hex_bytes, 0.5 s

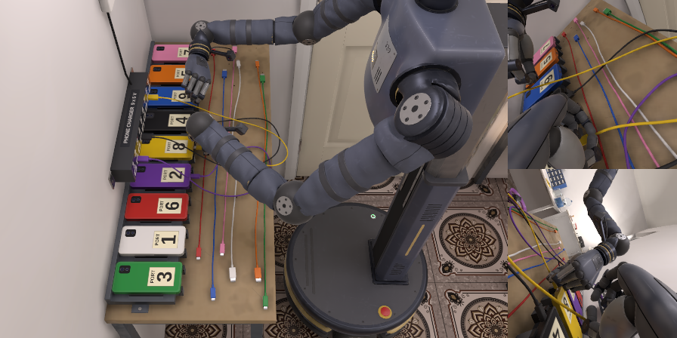R -175 1041 962, -40 67 -63, 37 -51 -77, 0, tips 18 36 106, 18 59 108, 7 43 74, -10 40 66, -22 40 59. L -133 1123 860, -7 99 -10, 7 -9 -99, 0, tips 17 -40 107, 19 -53 109, 7 -45 63, -10 -43 56, -22 -42 51. Base. Camera 1144, 0 82 58, 100 0 0

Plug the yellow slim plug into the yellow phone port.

800800800800800800FFF80080080080080080080080080080080080080080080078380A80A7177D080FFFF7F382781A7EC7DA8268008017F48008008008098007F2800800800
